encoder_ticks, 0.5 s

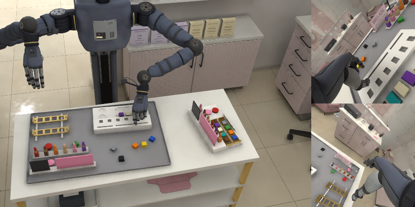R joints 91 66 -53 110 -102 98 -141, 502 -325 409, 0 0 -100, 100 0 0, 96, tips 15 -12 123, 21 106 124, 4 106 125, -13 107 122, -28 104 102. L joints 75 43 -101 115 27 -56 69, 526 98 76, 14 1 -99, -90 41 -13, 23, tips 15 -20 124, 15 -73 126, 7 -43 74, -10 -40 65, -21 -39 58. Torso joints 757. Base. Camera 1764 -155 1468, -68 19 -71, 22 97 5
3083,2794,1445,3303,886,3163,445,96,15,-12,123,21,106,124,4,106,125,-13,107,122,-28,104,102,2902,2541,901,3354,2354,1415,2829,23,15,-20,124,15,-73,126,7,-43,74,-10,-40,65,-21,-39,58,757,0,0,2048

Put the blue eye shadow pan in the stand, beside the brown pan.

3083,2794,1445,3302,886,3164,445,96,15,-12,123,21,106,124,4,106,125,-13,107,122,-28,104,102,3004,2508,800,3138,2568,1609,2475,23,15,-20,124,15,-74,126,7,-43,74,-10,-40,66,-21,-39,59,757,0,0,2048
